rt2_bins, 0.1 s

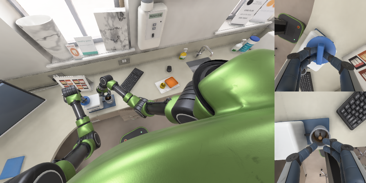R 558 65 153, 0 -1 -100, -16 -99 1, 13, tips 0 -16 145, 12 14 146, -12 14 146. L 592 258 187, -5 -2 -100, 92 38 -5, 11, tips 0 14 145, 12 -14 146, -12 -14 147. Base. Head -27 62. Camera 92 -28 949, 41 -21 -89, -45 -89 0

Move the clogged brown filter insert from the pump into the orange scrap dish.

0 128 128 128 128 128 128 229 128 128 128 128 128 128 128 128 128 128 128 128 128 128 128 255 128 128 128 128 128 128 128 128 128 128 128 128 128 128
